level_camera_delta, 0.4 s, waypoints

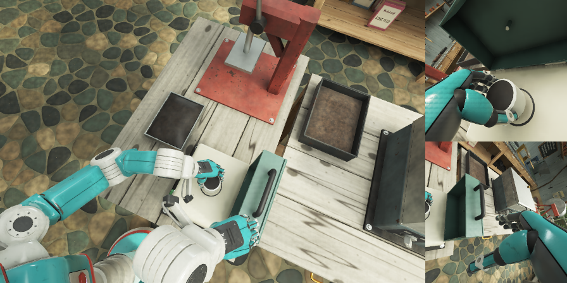R 43 412 12, 0 100 0, 94 0 35, 63, tips 10 -8 81, 14 69 82, 3 70 83, -8 70 80, -19 69 68. L 27 625 136, 15 96 -21, -93 7 -36, 44, tips 9 -3 82, 14 -57 83, 3 -57 83, -8 -53 80, -19 -53 72. Camera 762, 4 93 38, 100 -5 0

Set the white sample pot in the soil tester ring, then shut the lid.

R500500500500500500500 L501501502500500500485t500477497i499513499m500507499r500504500l500499500
